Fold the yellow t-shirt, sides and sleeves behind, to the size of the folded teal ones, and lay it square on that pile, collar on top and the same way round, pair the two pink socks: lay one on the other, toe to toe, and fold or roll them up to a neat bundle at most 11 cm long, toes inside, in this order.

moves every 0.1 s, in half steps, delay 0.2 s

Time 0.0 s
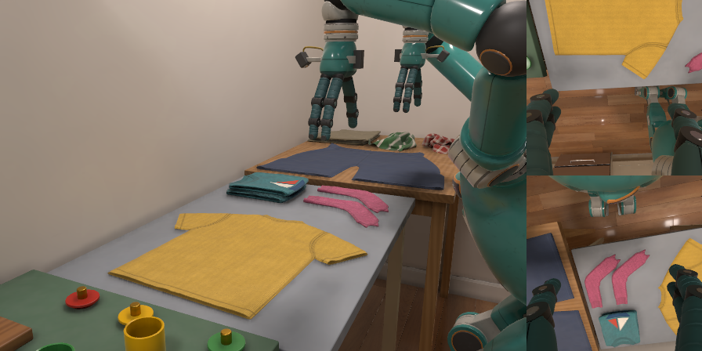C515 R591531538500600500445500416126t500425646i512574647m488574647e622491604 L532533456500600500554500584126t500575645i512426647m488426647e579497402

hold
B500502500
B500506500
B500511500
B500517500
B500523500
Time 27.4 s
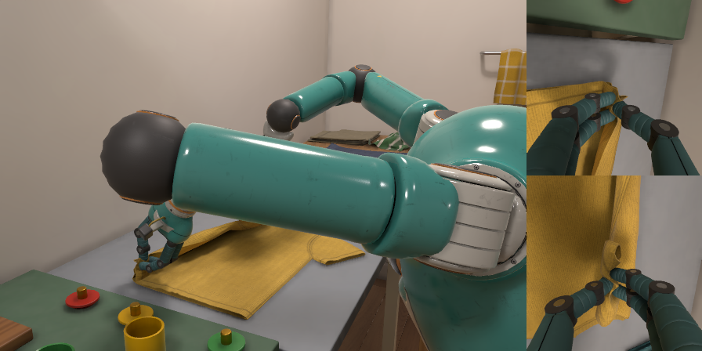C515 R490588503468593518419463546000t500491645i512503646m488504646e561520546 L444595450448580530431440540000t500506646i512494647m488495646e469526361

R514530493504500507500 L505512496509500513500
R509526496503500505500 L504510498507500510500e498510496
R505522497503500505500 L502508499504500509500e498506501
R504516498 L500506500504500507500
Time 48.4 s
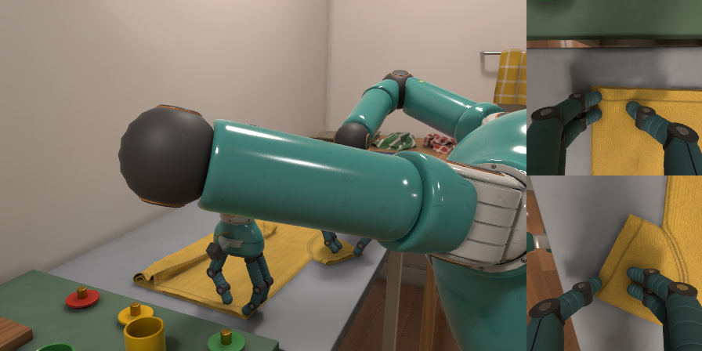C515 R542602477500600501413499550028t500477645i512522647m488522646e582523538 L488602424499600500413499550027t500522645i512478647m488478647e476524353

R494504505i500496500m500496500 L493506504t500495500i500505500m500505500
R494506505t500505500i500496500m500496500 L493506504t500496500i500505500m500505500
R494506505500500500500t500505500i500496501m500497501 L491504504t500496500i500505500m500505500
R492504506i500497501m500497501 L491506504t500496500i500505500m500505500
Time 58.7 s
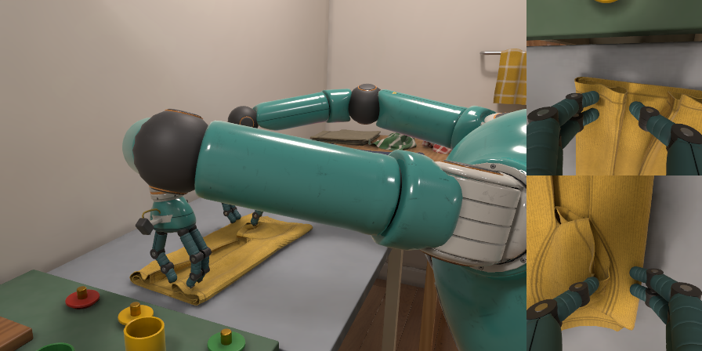C515 R486597510499600500413499550036t500473645i512526646m488526646e560531523 L461598439513599492414515549036t500527645i512474647m488474646e473527373

R485498510506500508500 L478498511508500512500
R484496508505500506500 L479496512505500511500
R484492508503500505500 L481494512504500509500
R488490508e499490494 L487492509
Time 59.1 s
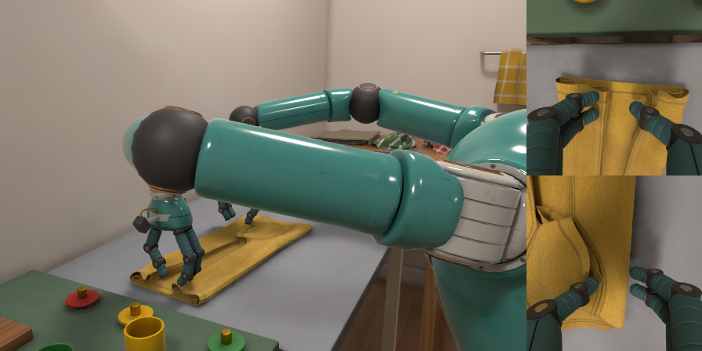C515 R482596512493600505414491550036t500473645i512526646m488526646e560530524 L457598441503600498413504550036t500527645i512474647m488474646e473526371

R495486507501500502500 L493486508
R499480507 L499476512
R502474513 L503468514
R503466514 L505460515
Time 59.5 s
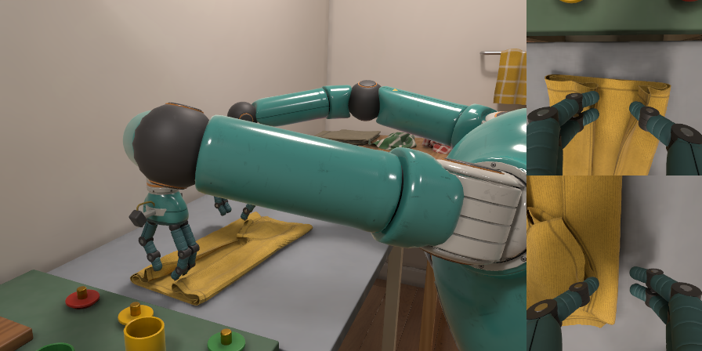C515 R480594514491599506414489550036t500473645i512526646m488526646e560528523 L454596444500600499413500550036t500527645i512474647m488474646e473525373

R505466511 L507460514
R504472509 L506466513
R504480507 L505476511
R503490505 L503488505
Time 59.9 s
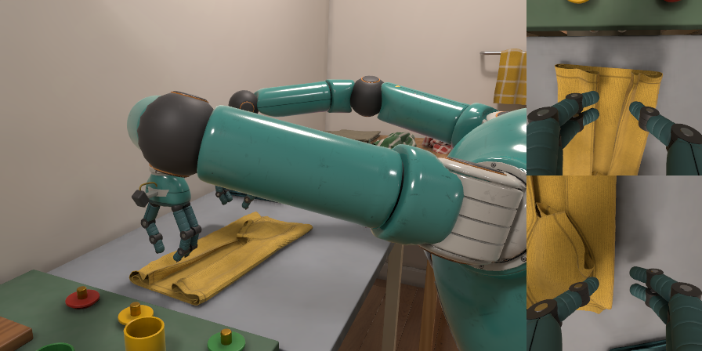C515 R481587516491599506414489550036t500473645i512526646m488526646e561526523 L455587447500600499413500550036t500527645i512474647m488474646e474523375

hold
hold
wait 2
R503500501 L501500502 B500500501
R504500503500502500500 L502500504 B501499503
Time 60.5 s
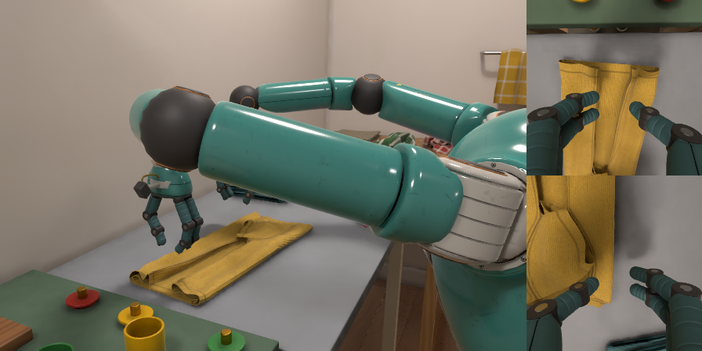C515 R481585517491599506414489550036t500473645i512526646m488526646e562525524 L456585448500600499413500550036t500527645i512474647m488474646e475521376

R506500504 L503500505501502502500 B501499504
R507502505500502500500 L502500508 B501498505
R510500506500502500500 L504500507500502500500 B501498506
R512500507500502500500 L504500509500504500500 B501497507
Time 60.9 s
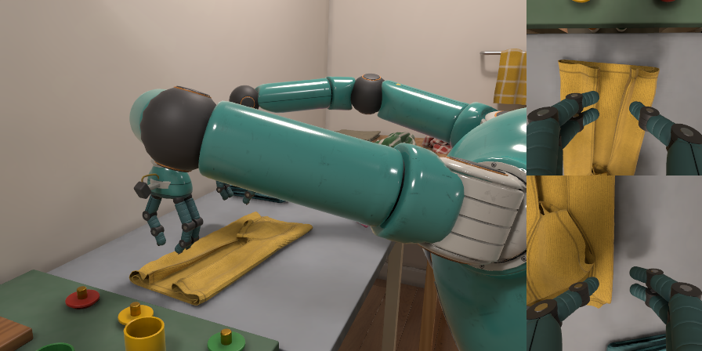C515 R481585517491599506414489550036t500473645i512526646m488526646e561525524 L456585448499600500413500550036t500527645i512474647m488474646e475521376

R513500509500504500500 L504500513500504500500 B501497509
R515500508500504500500 L505500515500504500500 B502497510
R516500510500504500500 L507500514500504500500 B502497511
R518502514500506500500 L505500515500504500500 B503496512
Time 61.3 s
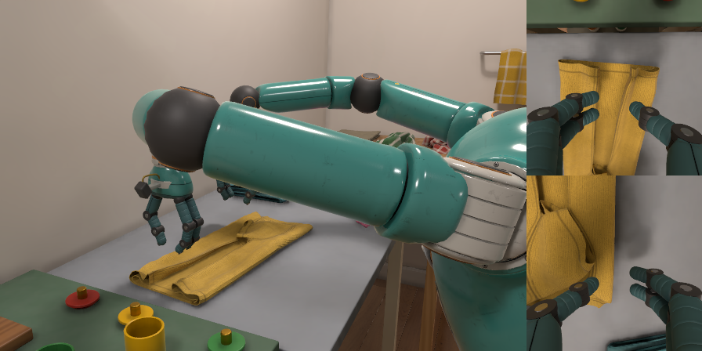C515 R482585517491599506414489550036t500473645i512526646m488526646e561524527 L456585448499600499413500550036t500527645i512474647m488474646e476521376

R522502514500506500500 L507500519500506500500 B503496513
R523500515500506500500 L508500521500506500500 B503495514
R522500514499506498500 L508500521500506500500 B502495516
R525500514499506498500e522488514 L509500522500506500500 B503495517
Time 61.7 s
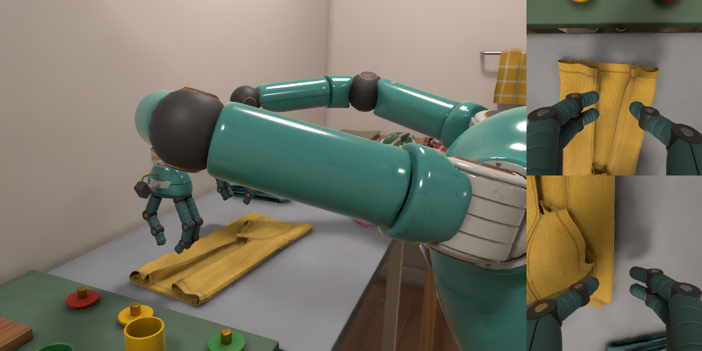C515 R482585517490599506414489550036t500473645i512526646m488526646e561524530 L456585448499600499414500550036t500527645i512474647m488474646e477522377

R528500515500506500500e527490518 L511500522500508500500 B503494517
R529500517500508500500e528494520 L510500524500508500500 B504494518
R529502519500508500500 L511500526500508500500 B504494519
R529500519500508500500 L511500528500508500500 B504494520
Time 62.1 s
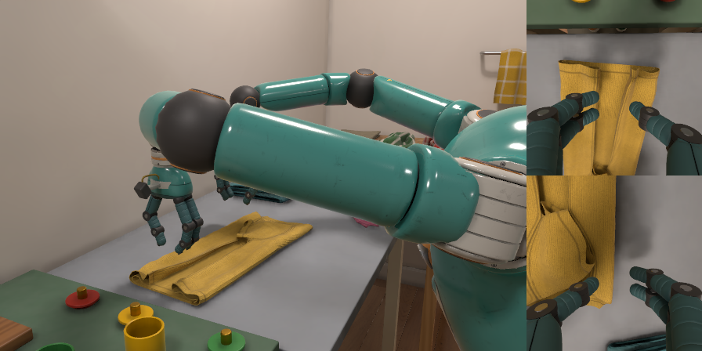C515 R481585517491599506414489550036t500473645i512526646m488526646e559522534 L456585448499600499414500550036t500527645i512474647m488474646e479522377

R531498518500508500500 L511500528500508500500 B503493521
R535500521499510498500 L511500528500508500500 B504493522
R535500521499510498500 L512500530500508500500 B504493522
R535502521500508500500 L512500530500510500500e504494527 B504493522
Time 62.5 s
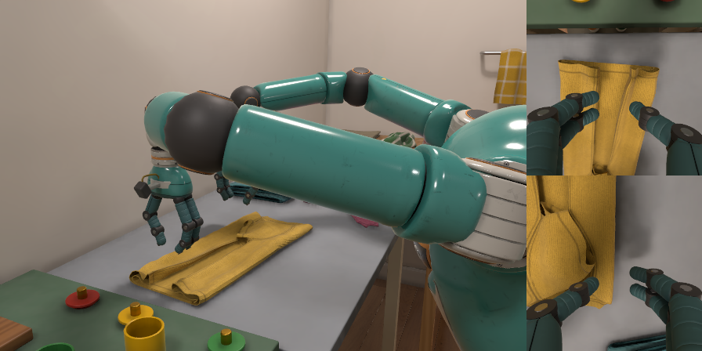C515 R481585517490599506414489550036t500473645i512526646m488526646e558522539 L456585448499600499413500550036t500527645i512474647m488474646e481523378

R535502521500508500500 L512500530500510500500 B504492523
R537500522498510501500 L513500531500510500500 B505492524
R536500523499510498500 L514500533500510500500 B505492524
R536500523499510498500 L514500533500510500500 B505492524
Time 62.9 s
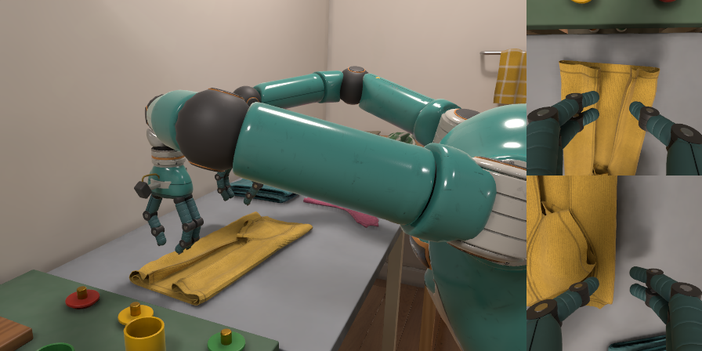C515 R482585517491599506414489550036t500473645i512526646m488526646e556521544 L456585448499600499414500550036t500527645i512474647m488474646e484522379

R537500522500510500500 L513500531500508500500 B505492525
R540500523500510500500 L514500533500510500500 B505492525
R538500524500510500500e536490518 L514500533500510500500 B504492525
R538500524499510498500 L512500534500510500500 B504492525
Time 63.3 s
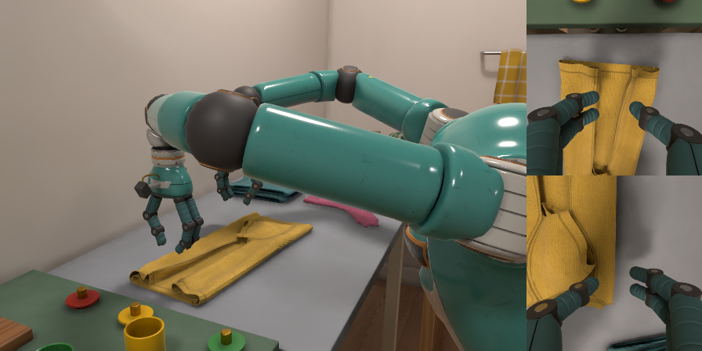C515 R481585517490599506414489550036t500473645i512526646m488526646e553521550 L456585448499600499413500550036t500527645i512474647m488474646e486523380

R540498523499510498500 L514500533502510499500 B505492526
R538500524500510500500 L514500533502510499500 B505492526
R536502523500510500500 L512502534500510500500 B505492525
R538500524500510500500 L514500533500510500500 B505492525
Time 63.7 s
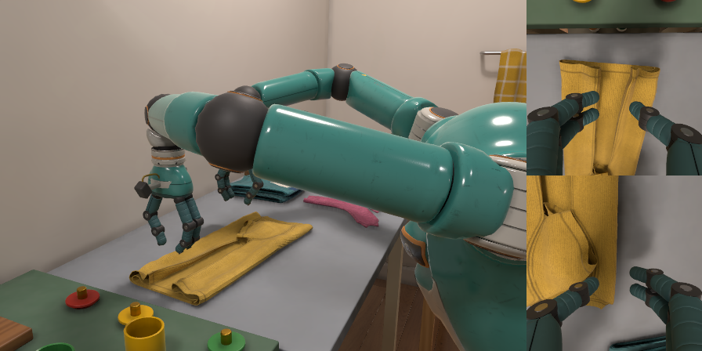C515 R482585517491599506414489550036t500473645i512526646m488526646e550520554 L456585448500600500413500550036t500527645i512474647m488474646e489523381

R538500524500510500500 L516500532500510500500 B505492525
R537500522500510500500 L513500531500510500500 B505492525
R537500522499510498500 L511500532500510500500 B505492524
R537500522499510498500 L511500532500510500500 B504492524
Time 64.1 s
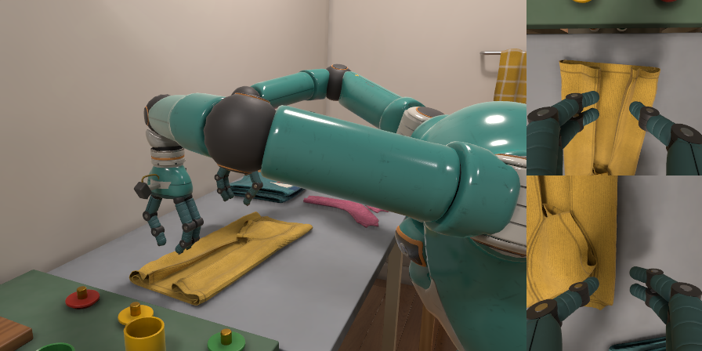C515 R481585517490599506414489550036t500473645i512526646m488526646e547520558 L456585448500600500413500550036t500527645i512474647m488474646e492524382

R536500523500508500500 L513500531500510500500 B504492523
R535500521500508500500 L515500531500508500500 B504492523
R534500519499510498500 L512500530500508500500 B504493522
R532500520499510498500 L510500529500508500500 B504493522
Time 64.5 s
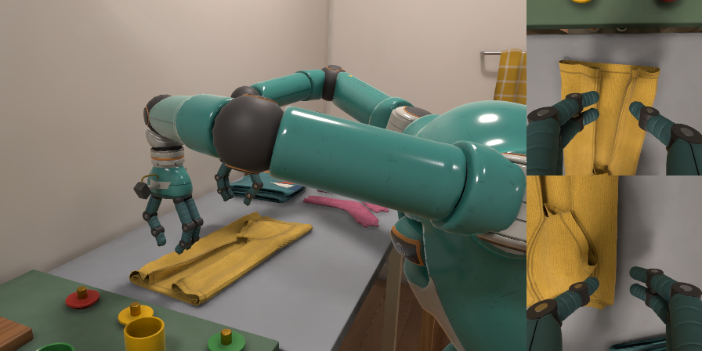C515 R481585517490599506414489550036t500473645i512526646m488526646e544521562 L456585448500600500414500550036t500527645i512474647m488474646e494524384

R531500518500508500500 L511498526500508500500 B504493521
R531500518500508500500 L511500528500508500500 B504494520
R529502519500508500500 L511500526500508500500 B504494519
R529500517500506500500 L510500524500508500500 B504494518
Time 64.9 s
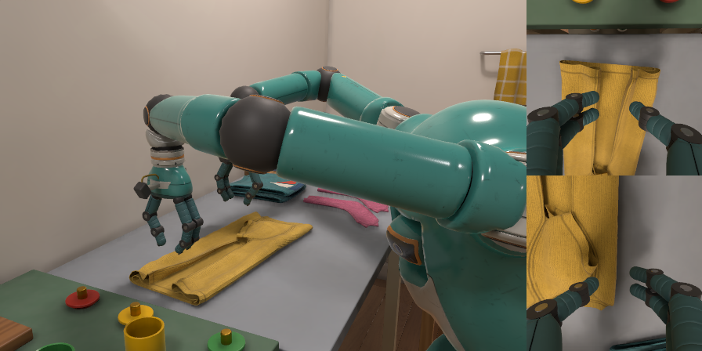C515 R481585517491599506414489550036t500473645i512526646m488526646e541521565 L456585448500600499413500550036t500527645i512474647m488474646e496524385

R526500516500506500500 L509500522500508500500 B503494518
R525500514499508498500 L509500522500506500500 B503494517
R524500513499506498500 L510500520500506500500 B503495516
R522500514500506500500 L507500519500506500500 B503496514
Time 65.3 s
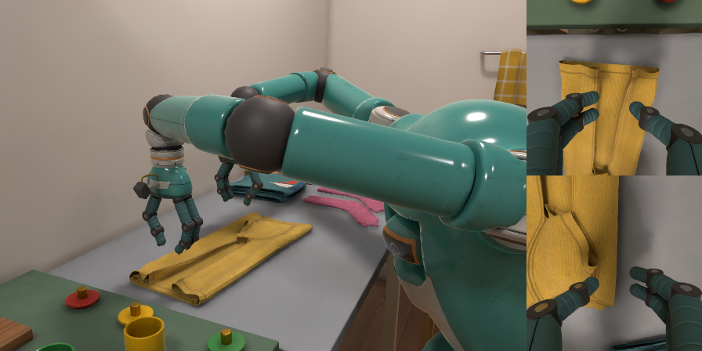C515 R481585517490599506414489550036t500473645i512526646m488526646e539522568 L456585448500600499413500550036t500527645i512474647m488474646e498525386

R520500513500506500500 L506500517500506500500 B502496513
R519500511500504500500 L508500516500504500500 B502496513
R517500512500504500500 L508500516500504500500 B502496512
R513500509500504500500 L504500513500504500500 B502496510
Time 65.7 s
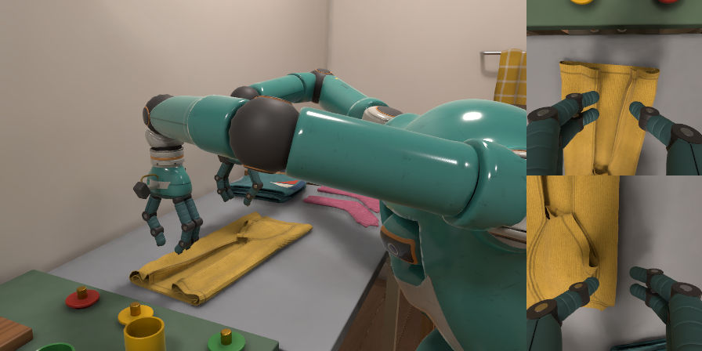C515 R481585517491599505414489550036t500473645i512526646m488526646e538523569 L456585447500600499413500550036t500527645i512474647m488474646e499525387

R512500507500504500500 L504500512500504500500 B502497509
R512500507 L505500511500504500500 B502498508
R510500506500502500500 L504500509 B501498507
R507500505 L503500505500502500500 B501498505
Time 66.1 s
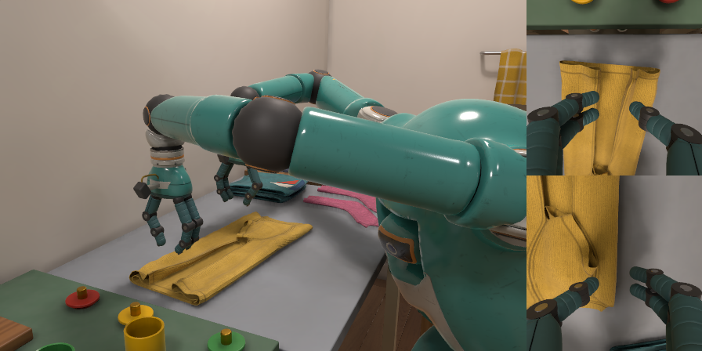C515 R481585517490599505414489550036t500473645i512526646m488526646e536524570 L456585447500600499413500550036t500527645i512474647m488474646e500525387

R506500504500502500500 L503500505 B501498504
R504500503
R503500501 L499500503 B500500502
hold
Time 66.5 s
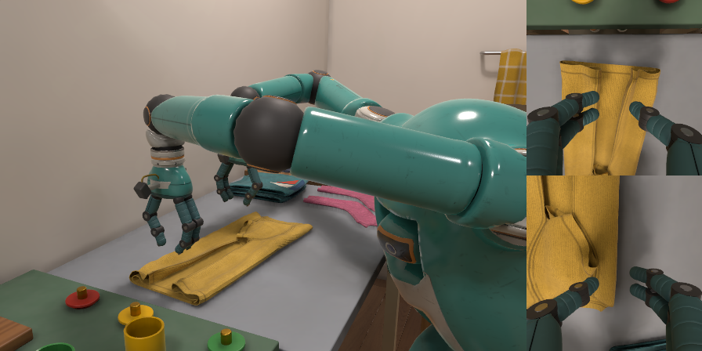C515 R481585517490599505414489549036t500473645i512526646m488526646e536524571 L456585447500600499413500550036t500527645i512474647m488474646e500525388

hold
hold
hold
R501500502500496500500t500499500i500501500 L506500504500496500500t500501500i500499500m500499500
R502500504500492500500 L512498505500494500500
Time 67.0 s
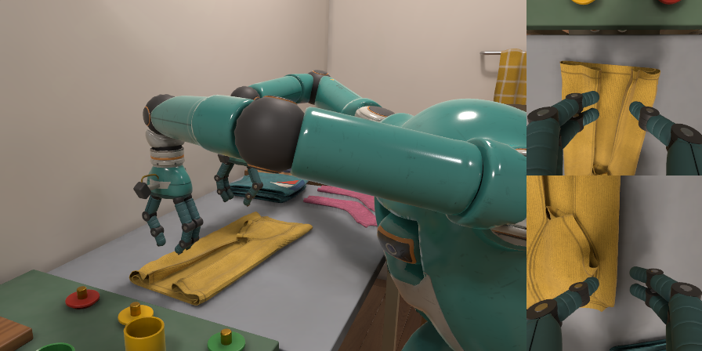C515 R481585516490599505414489549036t500473645i512526646m488526646e536524571 L456585447500600499413500550036t500527645i512474647m488474646e500525388

R503500505500488500500 L519496511502490499500
R503500505499484498500 L525496514503488501500
R505502506501478497500 L530496516503484501500
R507502510502474499500 L537496520503480501500
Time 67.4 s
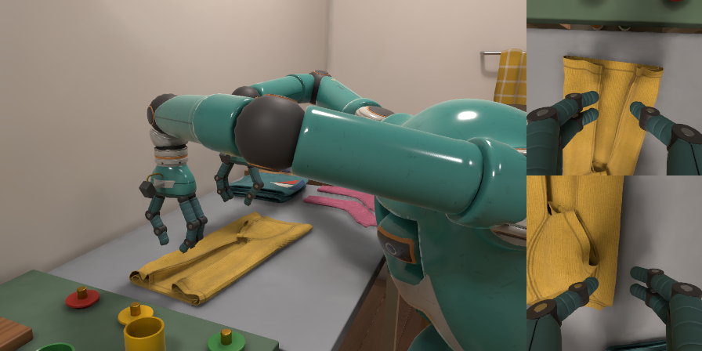C515 R481585517490599505411489545038t500472645i512527646m488526646e537524571 L458585449500600500411500546037t500528645i512473647m488473646e500524387

R506502513502470499500 L544496525502476499500
R507502514501466497500 L549496532502472499500
R509502513501464497500 L553496534503470501500
R509502513501464497500 L556496537504468500500
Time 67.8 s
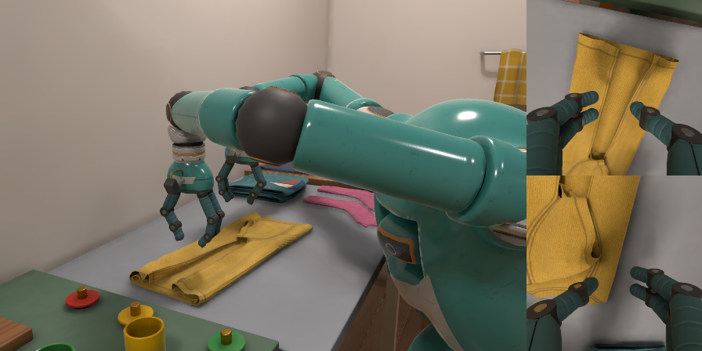C515 R483585519491600504404490527038t500472645i512527646m488526646e540525572 L466584453499600501405499532038t500528645i512473647m488473646e501522386

R508502512501464497500 L559498538504468500500
R506502513501462497500 L558498541504468500500
R509504513501462497500 L556498542504468500500
R509504513501464497500 L554500542504468500500
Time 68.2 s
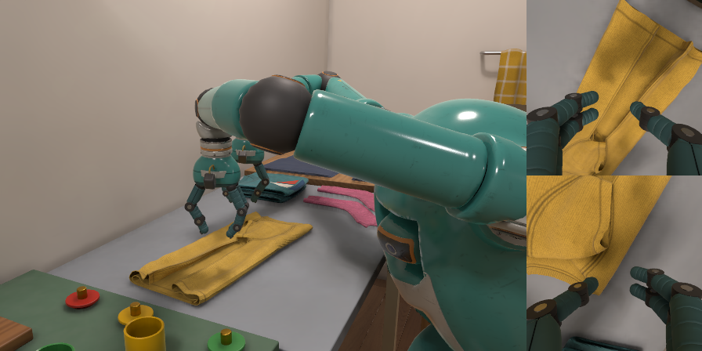C515 R484586522493600502400493501038t500472645i512527646m488526646e543525573 L478583460499600504400498510038t500528645i512473647m488473646e502519388

R511504513501464497500 L555500544504466500500
R511504513499462498500e518510505 L553500545504466500500
R510504511501462497500 L552502546504466500500
R508504512501464497500 L552504546504468500500
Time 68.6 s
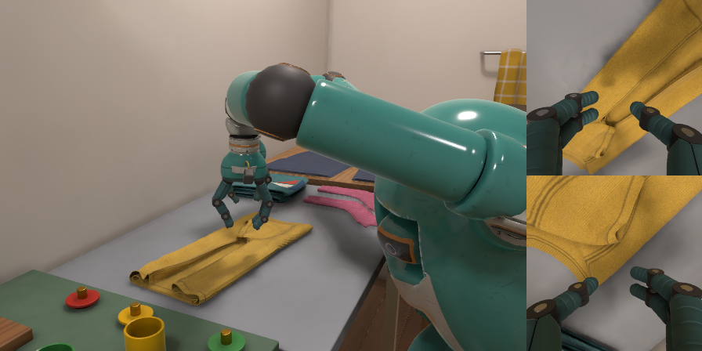C515 R486587525494600501404495474038t500472645i512527646m488526646e547525574 L490583469498600506401498486038t500528645i512473647m488473646e504515393

R510506511501464497500 L550504547504468500500e518482545
R512506510501462497500 L548506552504468500500
R512506510501462497500 L546508553504468500500
R512506510501464497500 L546508553504468500500
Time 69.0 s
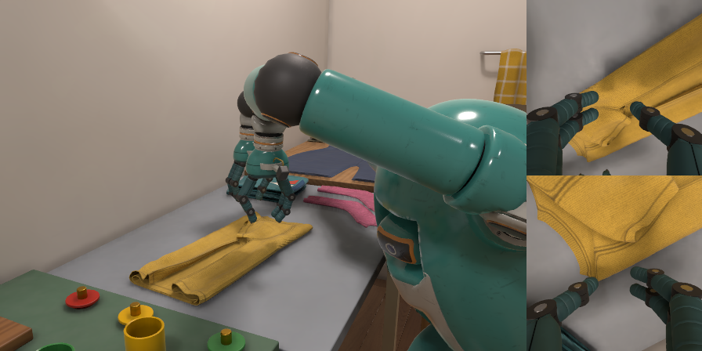C515 R488588527496600500415497448038t500472645i512527646m488526646e550527574 L501584479496600508407499462038t500528645i512473647m488473646e507512401

R510506506501470497500 L542510553504468500500
R509506505501474497500 L541510556504468500500
R508506503499476498500 L537512553504468500500
R508504503500480500500 L534512550504472500500
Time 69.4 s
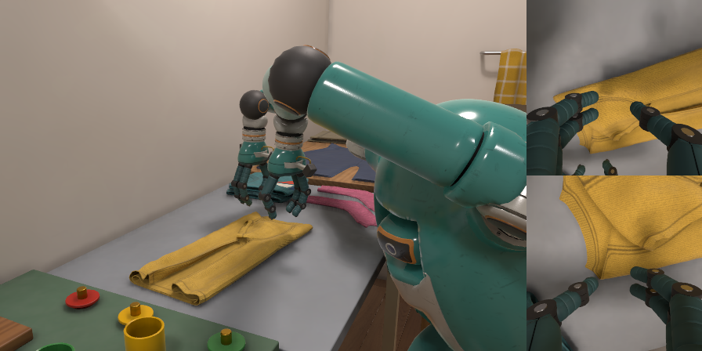C515 R491589529499600500431499428038t500472645i512527646m488526646e552527574 L511585490494599509419501441038t500528645i512473647m488473646e512510412

R505504502500486500500 L527512545503474501500
R503502501502492499500 L521510539503478501500
R501502502502496499500 L517510534503482501500
R500500500500498500500 L513508527503486501500
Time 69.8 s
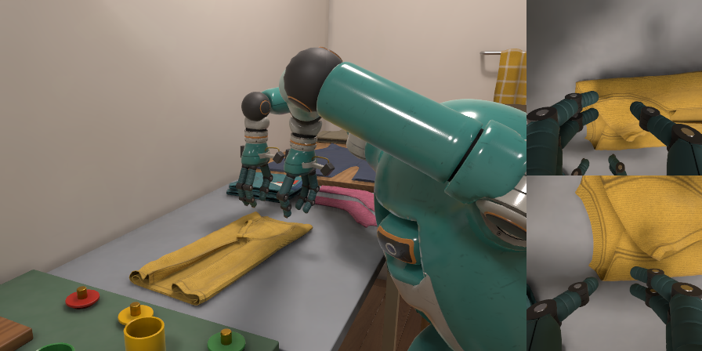C515 R493590529500600500442500418038t500472645i512527646m488526646e553527575 L518588501492599510434502425038t500528645i512473647m488473646e518511423

L511506522502490499500
L507504514502492499500
L504502507
hold
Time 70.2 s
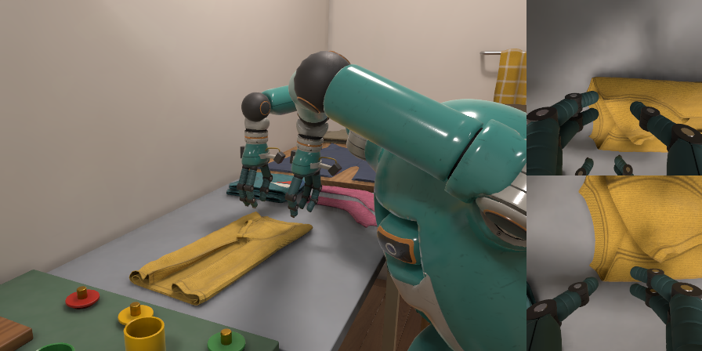C515 R493590530500600500444500417038t500472645i512527646m488526646e553527575 L521590507491599510442503418038t500528645i512473647m488473646e521512429

hold
R500504500 L501504502
R500510500 L501510502
R500516500 L501518502
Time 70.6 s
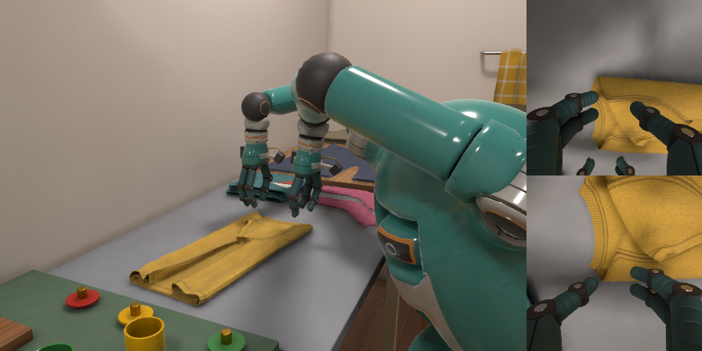C515 R493590530500600500444500417038t500472645i512527646m488526646e553527575 L522590508491599510444503417038t500528645i512473647m488473646e522512430

R498520501e499506503 L503522501
R501522502 L503522501
R501522502 L504522503
R500524500 L504524503501500502500
